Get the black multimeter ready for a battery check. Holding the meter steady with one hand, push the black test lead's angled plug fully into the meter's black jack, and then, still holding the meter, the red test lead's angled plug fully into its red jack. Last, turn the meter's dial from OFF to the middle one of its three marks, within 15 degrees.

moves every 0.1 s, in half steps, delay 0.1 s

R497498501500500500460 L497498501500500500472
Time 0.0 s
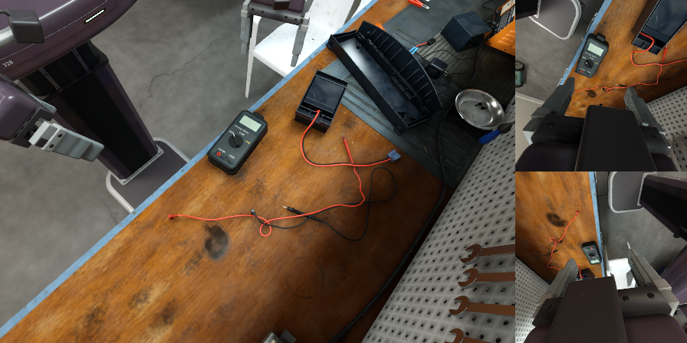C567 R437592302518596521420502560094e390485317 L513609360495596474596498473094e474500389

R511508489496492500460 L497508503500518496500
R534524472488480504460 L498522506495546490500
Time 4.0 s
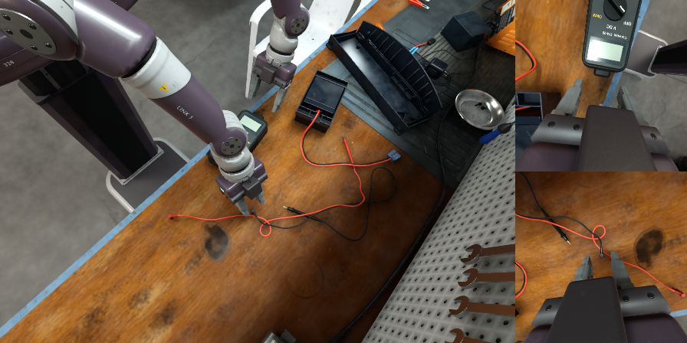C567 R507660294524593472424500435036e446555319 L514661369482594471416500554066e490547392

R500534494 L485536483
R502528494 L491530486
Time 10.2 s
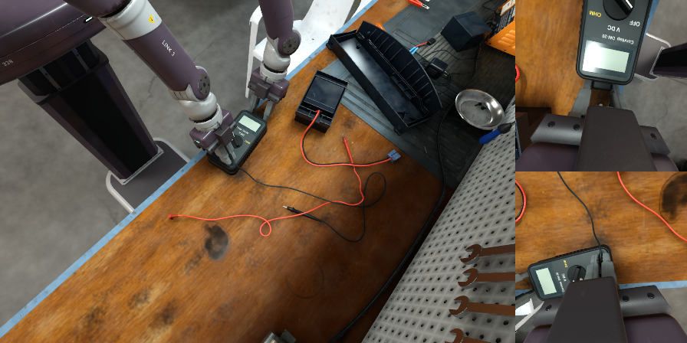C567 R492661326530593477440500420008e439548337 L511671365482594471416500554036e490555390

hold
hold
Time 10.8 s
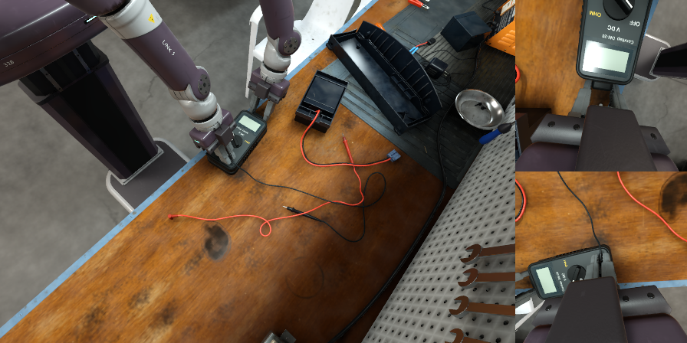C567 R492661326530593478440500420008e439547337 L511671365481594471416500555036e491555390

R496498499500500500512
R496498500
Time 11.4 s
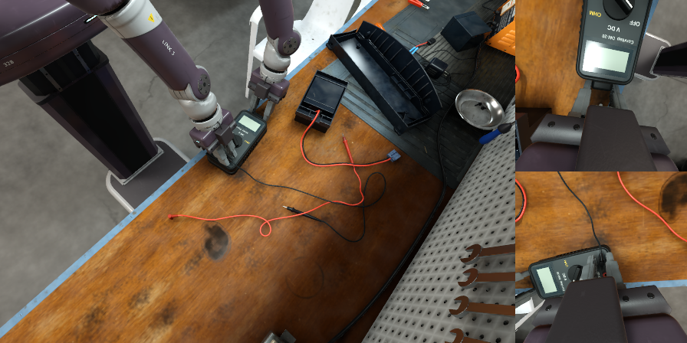C567 R491659326530593478440500420020e439545337 L511671365481594472416500555036e490555389

R473452477500488500500
R453468456501476503500
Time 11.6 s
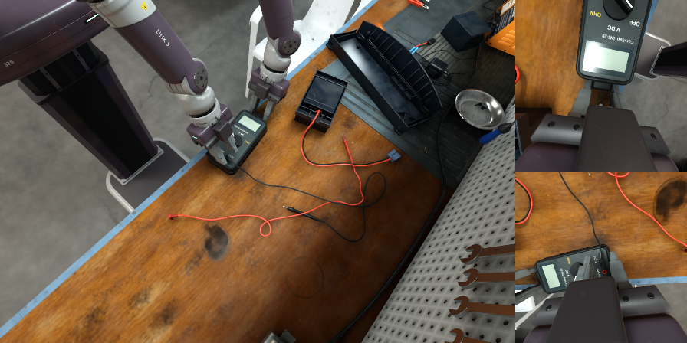C567 R490654324531593479442500418036e437540335 L511671365481594471416500555036e490555389

R436484437500466504500
R427494429502462505500
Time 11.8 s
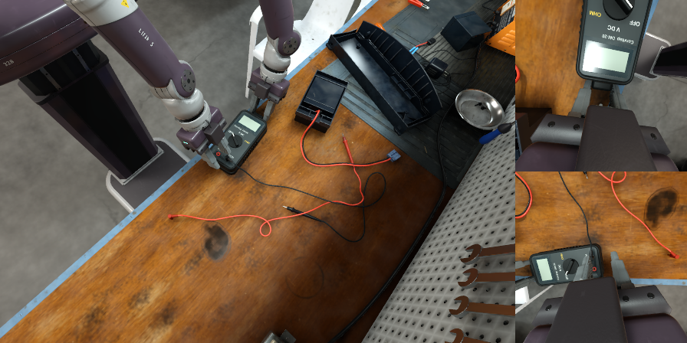C567 R484652318532593483452500412036e432537330 L511671365481594471416500555036e490555389

R424498426502460505500
R424498426501460503500
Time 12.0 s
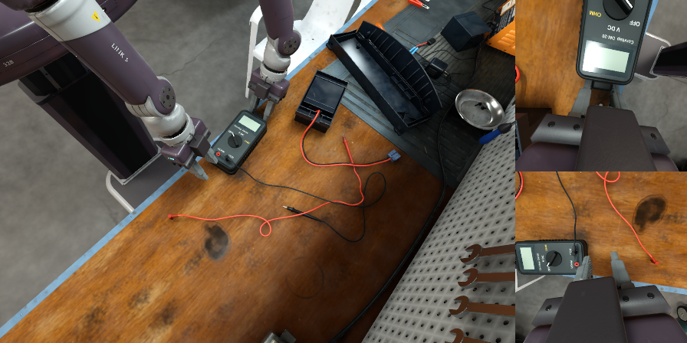C567 R476652310532594488466500406036e426536323 L511671365481594471416500555036e491555390

R424498426500460500500
R427500429500462500500
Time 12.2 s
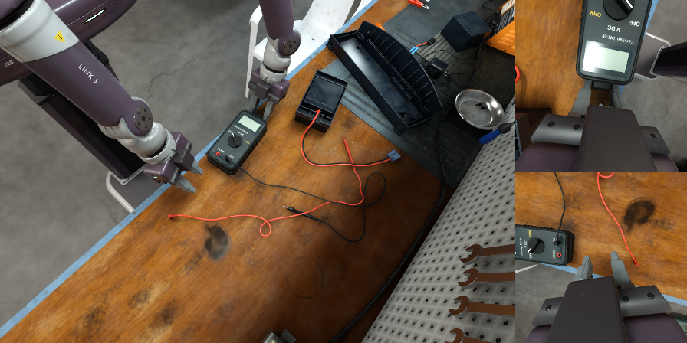C567 R469651302534594493480500402036e418536317 L511671365481594471416500555036e491555390

R435510436500470500500
R446524447500478500500
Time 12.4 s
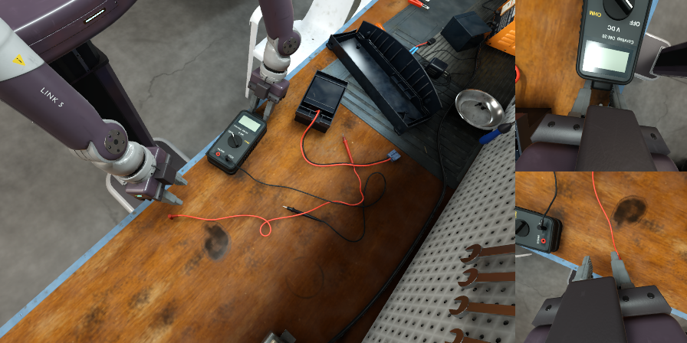C567 R462652295535594498492501400036e413537311 L511671365481594471416500555036e491555390

R461534463499488502500
R473536475
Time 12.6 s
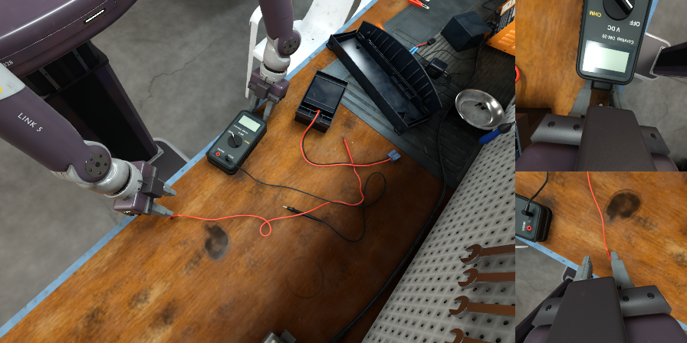C567 R458656291534594500497501400036e411540308 L511671365481594471416500555036e491555390

R485522488
hold
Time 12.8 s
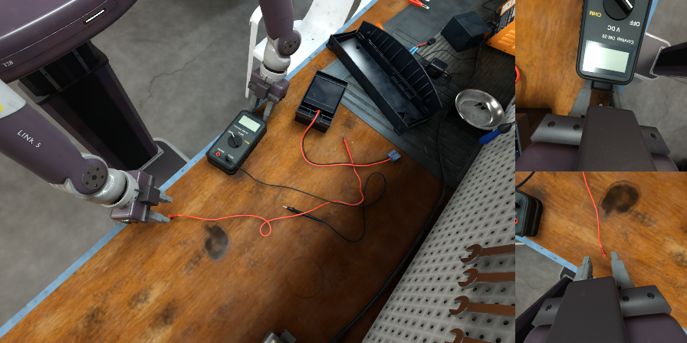C567 R456659289534594500497501400036e410542307 L511671365481594471416500555036e491555390

hold
hold
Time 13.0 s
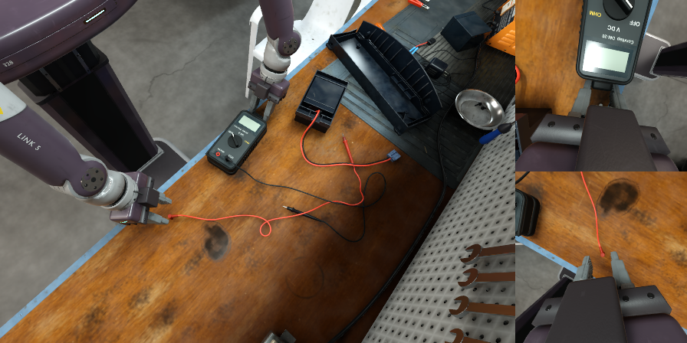C567 R456659289534594499497500400036e410542307 L511671365481594471416500555036e491555390

hold
R498500499
R500508500500498500500
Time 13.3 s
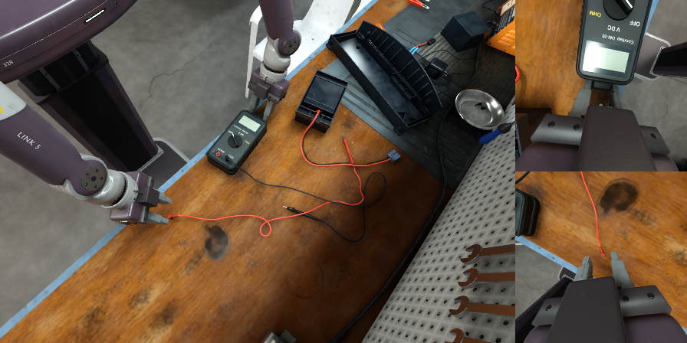C567 R456659289534594499497500400036e410543307 L511671365481594471416500555036e491555390

R503522499500494500500
R505530498501490498500
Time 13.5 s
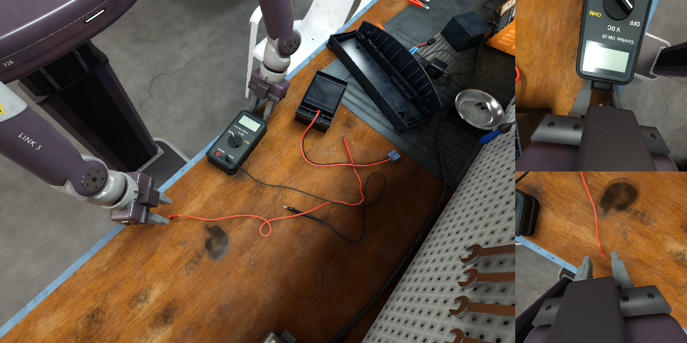C567 R457660289534594499498500400036e411545306 L511671365481594471416500555036e491555390

R505532498501490498500
R505528498
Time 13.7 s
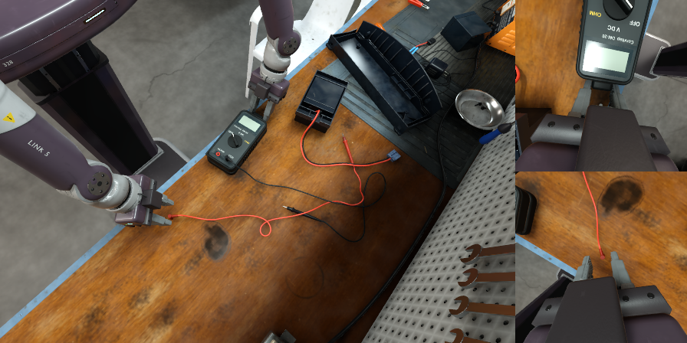C567 R457664289534594501502501400036e412548305 L511671365481594471416500555036e491555390

R504524500498498499500
R502516501
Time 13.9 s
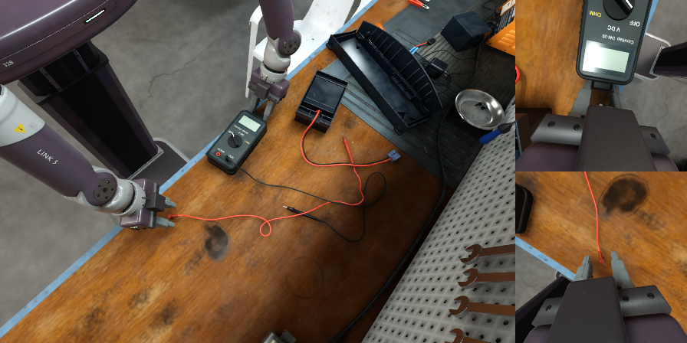C567 R458667289534594502503501400036e412551305 L511671365481594471416500555036e491555390

hold
hold
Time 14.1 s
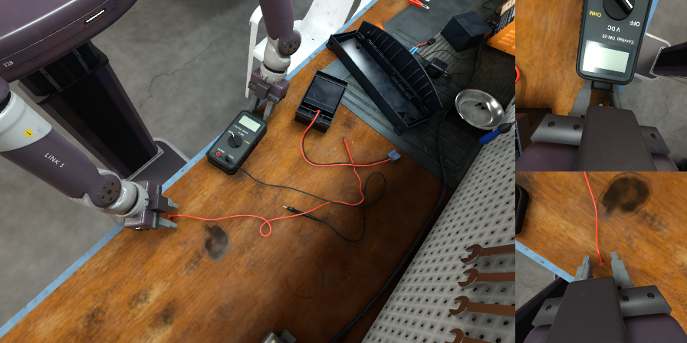C567 R459669289534594501504500400036e413552305 L511671365481594471416500555036e491555390

hold
R496498500500500500464
